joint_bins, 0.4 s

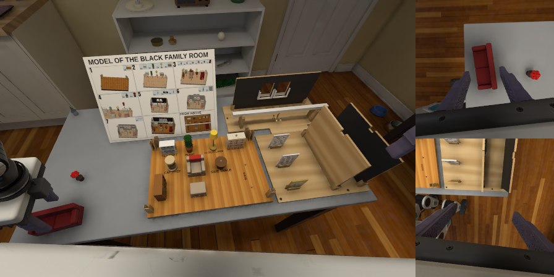R joints -6 98 25 118 -74 103 -151, 330 -410 288, 0 0 -100, 5 -100 0, 128. L joints 91 94 -115 138 65 -88 154, 239 421 81, -8 25 -96, 96 29 -1, 66. Torso joints 382. Base. Head 2 54. Camera 143 2 561, 59 2 -81, 3 -100 0

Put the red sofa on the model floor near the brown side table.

128 128 128 128 128 128 128 255 112 125 117 118 110 150 130 132 128 128 128 128 128 128
